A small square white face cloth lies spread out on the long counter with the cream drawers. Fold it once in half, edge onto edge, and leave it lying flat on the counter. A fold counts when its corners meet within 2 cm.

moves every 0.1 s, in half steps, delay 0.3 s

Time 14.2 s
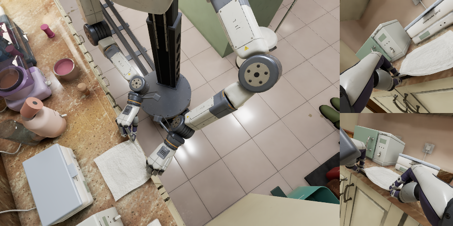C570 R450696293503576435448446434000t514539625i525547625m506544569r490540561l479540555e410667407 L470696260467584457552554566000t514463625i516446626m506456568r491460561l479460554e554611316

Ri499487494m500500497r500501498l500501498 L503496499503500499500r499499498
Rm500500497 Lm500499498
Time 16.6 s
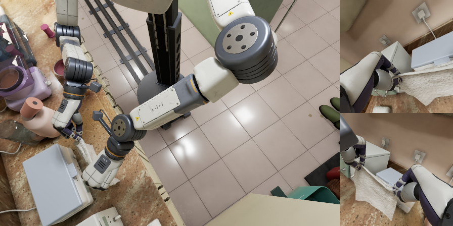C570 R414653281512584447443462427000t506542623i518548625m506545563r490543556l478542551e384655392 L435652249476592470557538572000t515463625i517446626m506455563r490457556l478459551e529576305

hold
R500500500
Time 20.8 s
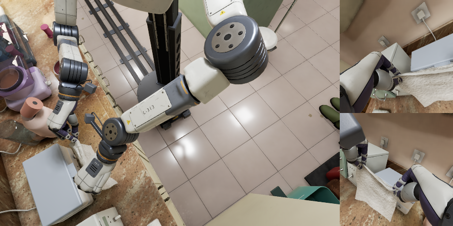C570 R412654280512584447443462427000t506542623i518548625m506545563r490543556l478542551e383655392 L431653246477593471558537573000t515463625i518446626m506455563r490457556l478459551e522576304

R509528505 L508516503
R523516514 L527508515
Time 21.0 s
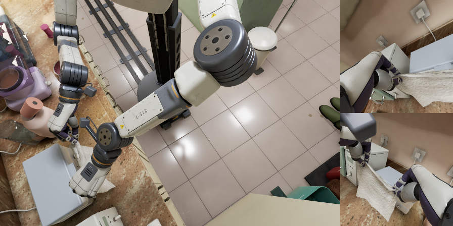C570 R411658280512584448443462427000t506542623i518548625m506545563r490543556l478542551e383656393 L427656244477593472558536573000t515463625i518447626m506455563r490457556l478459551e518579304

R535512522 L544506525
R544512527 L555508531
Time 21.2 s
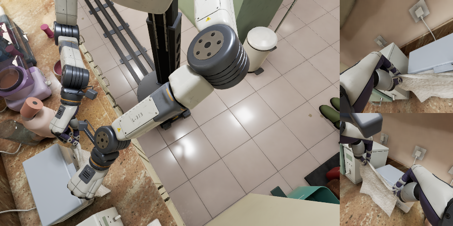C570 R411661280512584447443463427000t506542623i518548625m506545563r490543556l478542551e383657394 L427658244478593471558536573000t515463625i518447626m506455563r490457556l478459551e518580304

R549522531501500498500e520516515 L564516536
R552532534503500497500 L571526541503500499500e573512510
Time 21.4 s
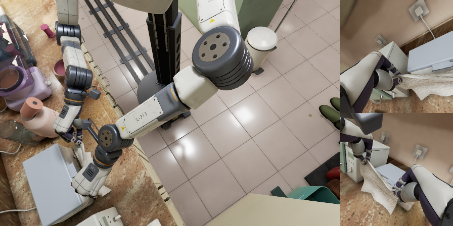C570 R414662282512584447443462427000t506542623i518548625m506545563r490543556l478542551e385658396 L430658246477593471558536573000t515463625i518447626m506455563r490457556l478459551e523581304

R554542535 L574542544e568520510
R554546533503500497500 L570552542503500497500
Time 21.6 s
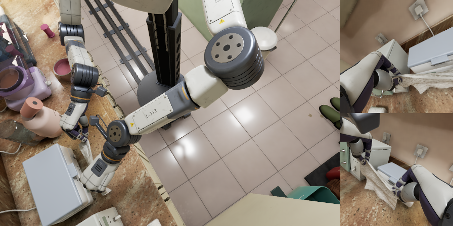C570 R419664285512584447443463427000t506542623i518548625m506545563r490543556l478542551e387659397 L436660250477593471558537573000t515463625i518447626m506455563r490457556l478459551e529582305

R551554532505500497500 L565564539503500497500
R544552527505500497500 L556564534505500497500
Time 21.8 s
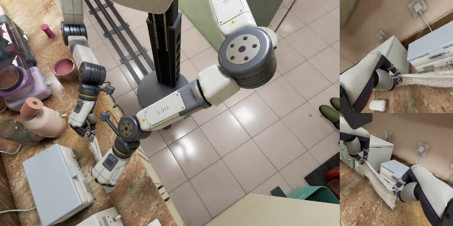C570 R424668288513585448442464427000t506542623i518548625m506545563r490543556l478542551e390660400 L443663254478593472558536573000t515463625i518447626m506455563r490457556l478459551e536584306

R537548523505500497500 L547562528505500497500
R532544519506500496500 L539554523506500496500e522526510
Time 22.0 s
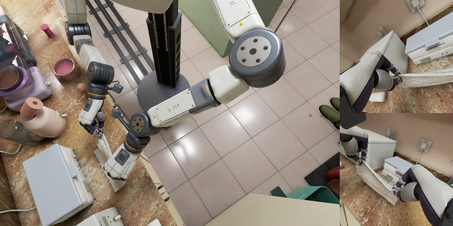C570 R429673291514585449442466426000t506542623i518548625m506545563r490543556l478542551e393663402 L449669258479594473558534574000t515463625i518447626m506455563r490457556l478459551e541587307

R525536515 L530546518506500496500e511516506
R519530513503500497500e508508507 L523536514506500496500e506510502
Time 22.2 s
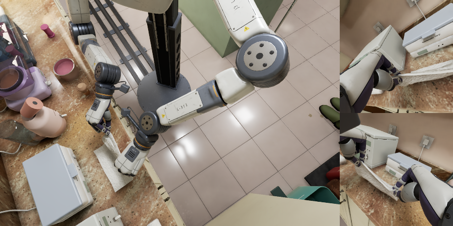C570 R432677293514586450442467426000t506542623i518548625m506545563r490543556l478542551e395663403 L453674260480594474558533574000t515463625i518447626m506455563r490457556l478459551e544590308

R510518508 L512522508e502506501
R505508504503500499500 L505510504
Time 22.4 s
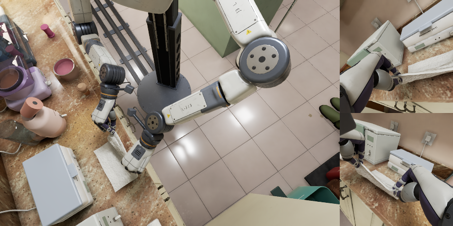C570 R436682295516586452441469425000t506542623i518548625m506545563r490543556l478542551e398665406 L458680263481595476559530575000t515463625i518447626m506455563r490457556l478459551e547593309

hold
hold
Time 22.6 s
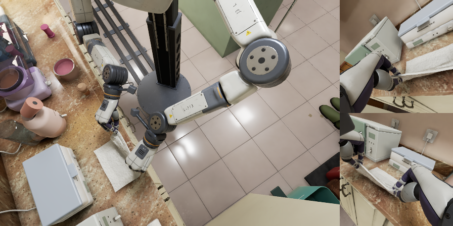C570 R437684296516587453441470425000t506542623i518548625m506545563r490543556l478542551e398666406 L459683264482596478559529575000t515463625i518447626m506455563r490457556l478459551e547594309

hold
hold
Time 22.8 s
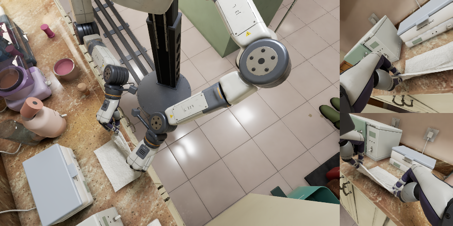C570 R437684296516587453441471425000t506542623i518548625m506545563r490543556l478542551e398666406 L459683264482596478559529575000t515463625i518447626m506455563r490457556l478459551e547594309

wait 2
R490496492506500494500 L491496491503500497500
R480492483512498489500 L479494482507500492500
R469492473520498484500 L465492472513500487500e439468480
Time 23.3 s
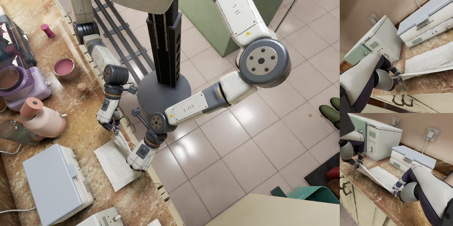C570 R437684296516587453441471425000t506542623i518548625m506545563r490543556l478542551e398666406 L459683264482596478559528575000t515463625i518447626m506455563r490457556l478459551e547594309

R462496468526500479500 L459498465518500485500e425464479
R461504466532500475500 L455506464523500482500e402458478
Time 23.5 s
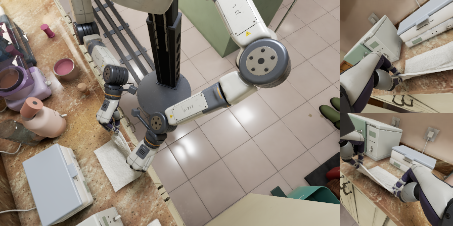C570 R436684296518588455440474424000t506542623i518548625m506545563r490543556l478542551e397665404 L458683263483596479560527576000t515463625i518447626m506455563r490457556l478459551e544592308

R463512466532500475500e464468444 L455516464525500481500e370446484
R464516469528500478500e461464447 L459518465522500484500e359448493
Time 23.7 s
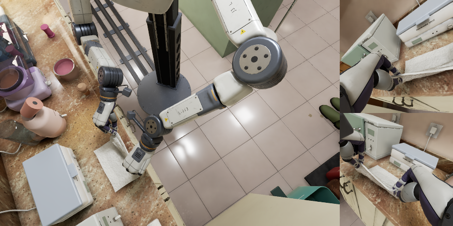C570 R433683293524589462439483422000t506542623i518548625m506545563r490543556l478542551e395663400 L455682261488598483561521577000t515463625i518447626m506455563r490457556l478459551e537589306

R467520474523500482500e471472461 L464516469515498486500e379470502
R475522481518500485500 L468518475512498489500e418502506
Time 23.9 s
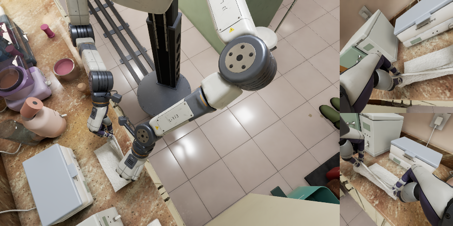C570 R430684290531591471438497421000t506542623i518548625m506545563r490543556l478542551e393660395 L451683257494599492562511578000t515463625i518447626m506455563r490457556l478459551e525584304

R480522485515500488500 L475520481509500492500e456528504
R484518486511500491500e499492489 L482522484508500494500e485546501
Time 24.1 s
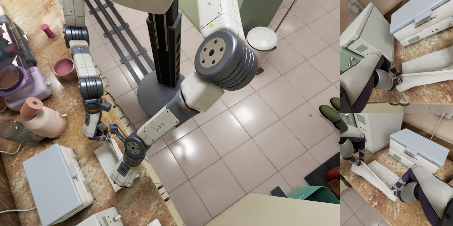C570 R427686287538590479438508422000t506542623i518548625m506545563r490543556l478542551e390657391 L447685254499600499562502578000t515463625i518447626m506455563r490457556l478459551e512580304

R491514491e497492489 L491516491
R495506496503500499500e497496495
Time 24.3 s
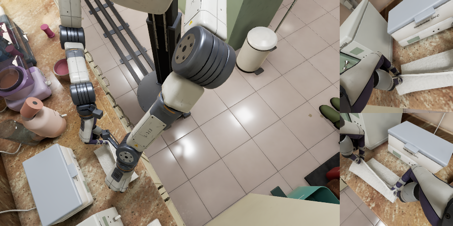C570 R424688286542589485439516422000t506542623i518548625m506545563r490543556l478542551e389656389 L444687252503600502562497578000t515463625i518447626m506455563r490457556l478459551e507583305

L498500499500500500500
hold
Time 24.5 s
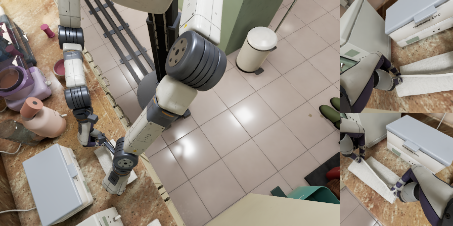C570 R423690285545589488439520423000t506542623i518548624m506545563r490543556l478542551e389655388 L443689251504600505562494578000t515463625i518447626m506455563r490457556l478459551e506587305

hold
hold
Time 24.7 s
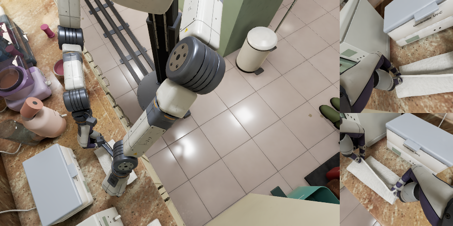C570 R423690284545588488439521423000t506542623i518548624m506545563r490543556l478542551e389655387 L442690250505600505562493578000t515463625i518447626m506455563r490457556l478459551e506587305

hold
R495506496503498499500 L493506496
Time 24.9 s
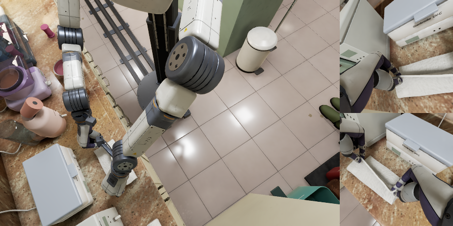C570 R423690284545588488439521423000t506542623i518548624m506545563r490543556l478542551e389655387 L442689251505600505562493578000t515463625i518447626m506455563r490457556l478459551e506587305

R492512493 L486512491e501532503
R485520489505500497500 L477520486499500502500e496548505
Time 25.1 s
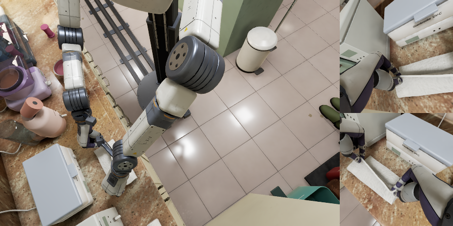C570 R423690284545589488439521423000t506542623i518548624m506545563r490543556l478542551e389655387 L442689251504600505562493578000t515463625i518447626m506455563r490457556l478459551e506587305

R480526485505500497500 L475526481e491560508
R478528484505500497500 L471528480497500503500e484560511
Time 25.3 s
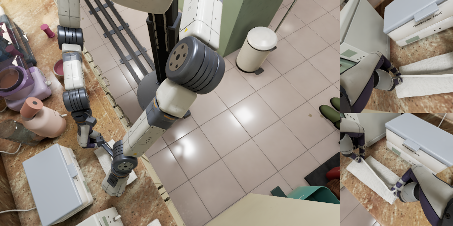C570 R422691284545588489440521423000t506542623i518548624m506545563r490543556l478542551e389654387 L441690250504600505562493578000t515463625i518447626m506455563r490457556l478459551e506590305

R478528484503500497500 L471528480494500504500e481560513
R481522487 L476522484494500504500e483548513
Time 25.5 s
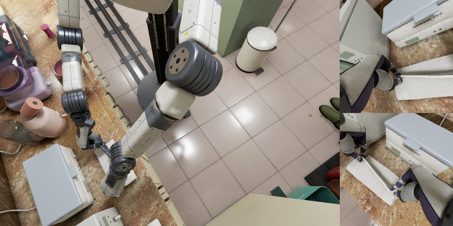C570 R421693283546588491440523423000t506542623i518548624m506545563r490543556l478542551e389654386 L439692249504600505562494578000t515463625i518447626m506455563r490457556l478459551e505595306

R485518493503500499500 L483518488495500503500e485538512
R492510497 L492510493
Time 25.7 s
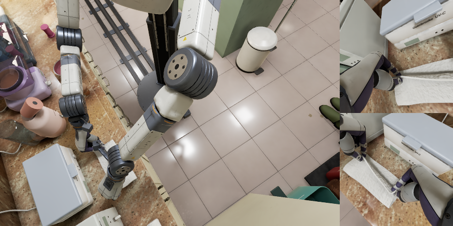C570 R419695281547588492440525424000t506542623i518548624m506545563r490543556l478542551e389653385 L436695247503600504562495578000t515463625i518447626m506455563r490457556l478459551e503601307

hold
hold
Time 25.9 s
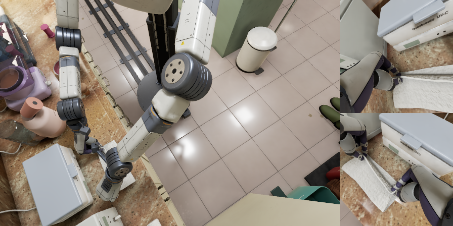C570 R417698280548588492441526424000t506542623i518548624m506545563r490543556l478542551e389652384 L434697245502600503562497578000t515463625i518447626m506455563r490457556l478459551e502605308

hold
R498498499t509507498i501493497m500500501 L499498497t501491497i501510496l500500501
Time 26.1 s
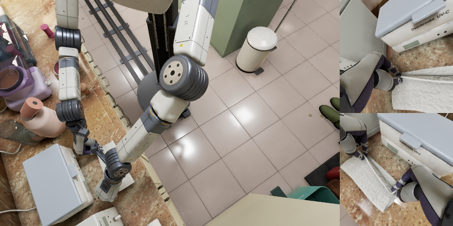C570 R416698280548587493441526424000t506542623i518548624m506545563r490543556l478542551e389652384 L433698245501600502562498578000t515463625i518447626m506455563r490457556l478459551e502606308

R496498499t508487503i498515503m500499505r500499502l501498503 Lt500510501i498489502m500501505r500502503l500500503
R491496495497500501500t508464502i497535503m500499509r500498507l501498506 L497496497499500502500t500531501i497466501m500500506r500501505l501502507e506506500
R487496494495500503500t509461502i498545501m500501508r500498505l501498507 L495492496497500503500t500538500i498461500m500502508r500502506l500502504e509506499
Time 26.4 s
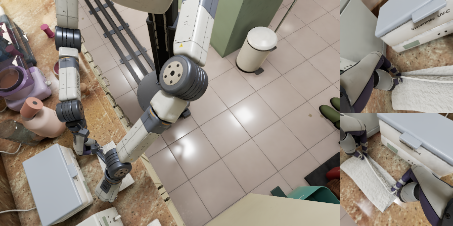C570 R416698280548588493441526424000t506542623i518548624m506545563r490543556l478542551e389652384 L433698245501600501562498578000t515463625i518447626m506455563r490457556l478459551e501606308

R485490489494500504500t503467498i499534498m500500502r500499503 L492488497496500505500i499472498m500502505l500501502
R483486488494500504500t501484498i500518497m500500502r500500502l500499503 L492482497494500504500t500514498i500485497m500500505r500500502l500500502
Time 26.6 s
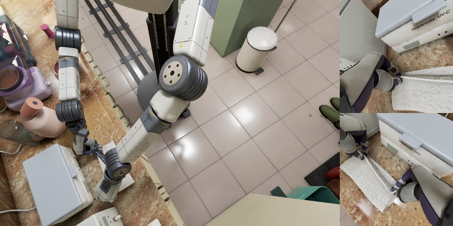C570 R416698280548588493441526424000t510536625i517554626m506544566r490542557l478541552e388652383 L433698244501600501562498578003t515467625i517443627m506456566r490458558l478459553e502607308

R484478491491500508500i500506499m500499503r500500502 L496476501494500504500m500499503r500500502
R491468497489500509500r500500502 L501466503494500504500r500500502
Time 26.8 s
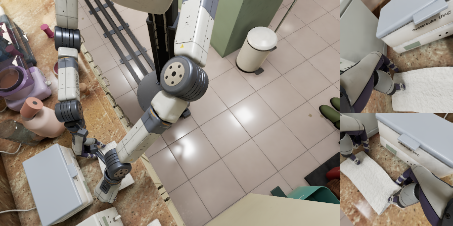C570 R414698279547588491440524424042t515508626i515585627m506544571r490541562l479540557e388652384 L433697244500600500562500578044t515494626i515414627m506457570r490459562l478460556e503607308

R501452503486500510500r500500502 L509452505494500504500r500500502l500500502
R512436508484500511500r500500502 L516438509494500504500r500500502
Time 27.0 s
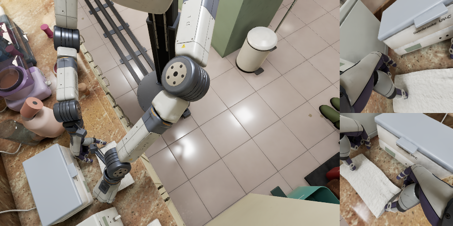C570 R413696277545589490440522423056t515498625i515595625m506544572r490541563l479539559e387652383 L432695243499600498562502578054t515501625i515406626m506457573r490459563l478460557e504605308

R530426518481500513500 L528430518496500505500l501500501e560440484
R545422530480500516500 L542426527496500505500e580440489
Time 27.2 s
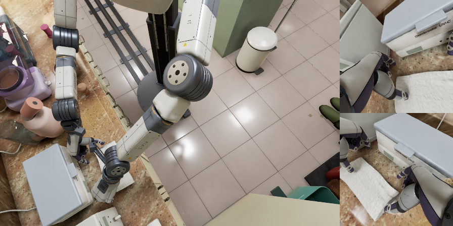C570 R412694277543589487439518423057t515498624i515596625m506544574r490540564l478539559e386652384 L432693244498600497562504578056t515502624i515405625m506456574r490459564l478460558e505603307

R561430539480502516500 L558432536494500504500e598446497
R570438544480502516500e518520523 L566440541494500504500l500501500
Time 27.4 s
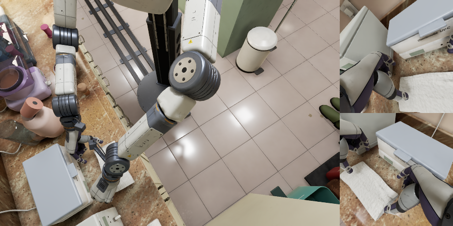C570 R413686278539590481439509422057t515497624i515596626m506544574r490540565l478539559e385653387 L433685245496600494562507578057t515502624i515404625m506456574r490459565l478460559e512595305

R568456542483500513500 L564458541494500504500
R554472535486500510500 L556474535497500503500
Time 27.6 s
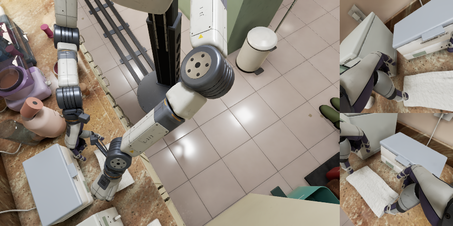C570 R417679281534591474438500421057t515497624i515596626m506544574r490540566l478539559e386655389 L438678247494600493562510578057t515502624i515404625m506456574r490459566l479460559e522590304

R532486519492500506500 L531486521
hold
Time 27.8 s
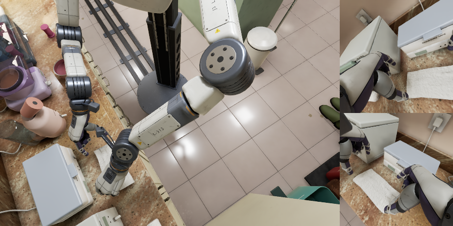C570 R422674284530590469438494422057t515497624i515596626m506544574r490540566l478539559e388655390 L443673250493599491561512578057t515502624i515404625m506456574r490459566l479461559e527588304

hold
hold
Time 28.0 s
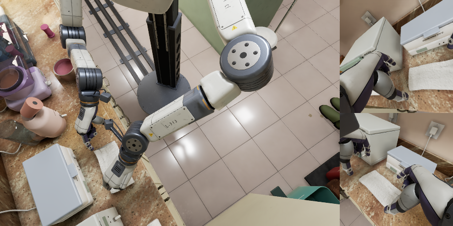C570 R429670288526590464438486422057t515497624i515596626m506544574r490540566l478539559e390658392 L450670254491599489561514578057t515502624i515404625m506456574r490459566l479461560e538587306

hold
hold
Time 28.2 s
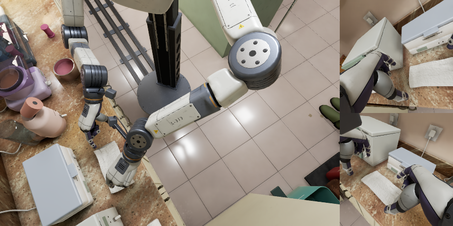C570 R430670288525589463438485423057t515497624i515596626m506544574r490540566l478539559e390658392 L450670255491599489561514578057t515502624i515404625m506456574r490459566l479461560e538587306

hold
L500500500
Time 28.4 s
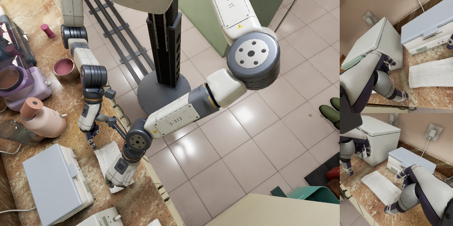C570 R429671288525590463438486423057t515497624i515596626m506544574r490540566l478539559e390658392 L450670255491599489561514578057t515502624i515404625m506456574r490459566l479461560e538587306

hold
hold
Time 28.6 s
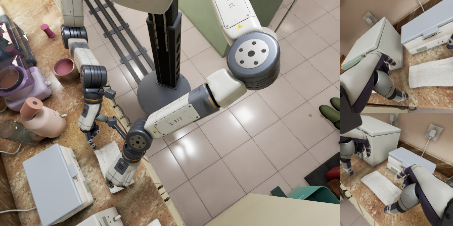C570 R430670288525590463438486423057t515497624i515596626m506544574r490540566l478539559e390658392 L450670255491599489561514578057t515502624i515404625m506456574r490459566l479461560e538587306

hold
hold
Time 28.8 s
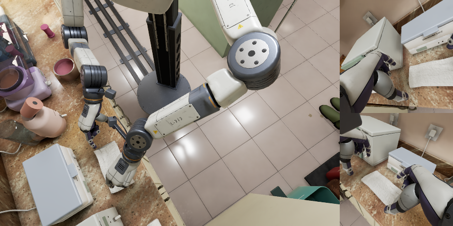C570 R430670288525590463438486423057t515497624i515596626m506544574r490540566l478539559e390658392 L450670255491599489561514578057t515502624i515404625m506456574r490459566l479461560e538587306

hold
hold
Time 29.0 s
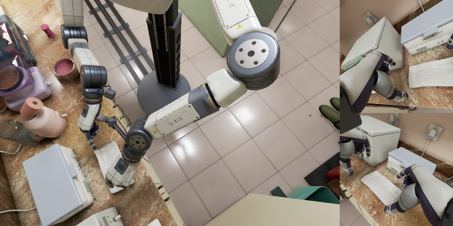C570 R429671288525590463438486423057t515497624i515596626m506544574r490540566l478539559e390658392 L450670255492599489561514578057t515502624i515404625m506456574r490459566l479461560e538587306

hold
hold
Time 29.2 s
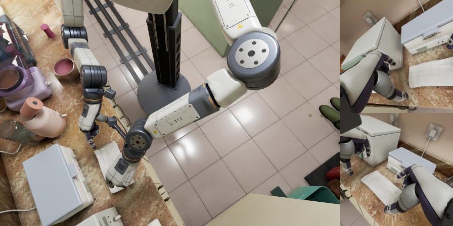C570 R430670288525590463438486423057t515497624i515596626m506544574r490540566l478539559e390658392 L450670255491599489561514578057t515502624i515404625m506456574r490459566l479461560e538587306

hold
hold
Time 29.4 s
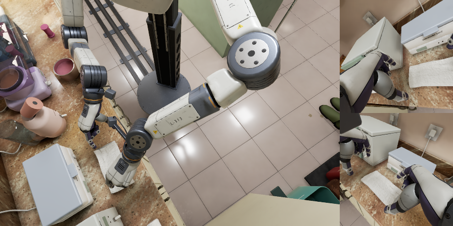C570 R430671288525590463438486423057t515497624i515596626m506544574r490540566l478539559e390658392 L450670255491599489561514578057t515502624i515404625m506456574r490459566l479461560e538587306

hold
hold
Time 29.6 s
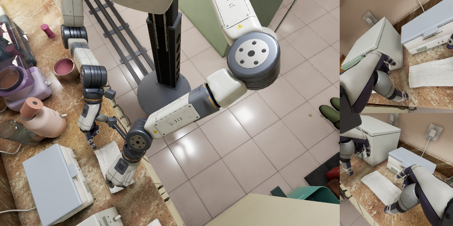C570 R429671288525590463438486423057t515497624i515596626m506544574r490540566l478539559e390658392 L450670255491599489561514578057t515502624i515404625m506456574r490459566l479461560e538587306

done
